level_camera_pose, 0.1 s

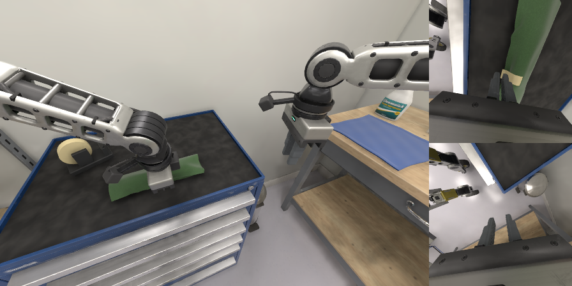R 189 280 285, 0 100 0, 0 0 100, 24. L -135 364 269, -9 97 24, -33 -26 91, 6. Base. Head 0 40. Camera 402, 0 64 76, 100 0 0
R547570321500600500500500600024 L466591317491597524467474591006 B500500500 E500500

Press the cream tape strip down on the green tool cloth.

L462581314491597524467474591012
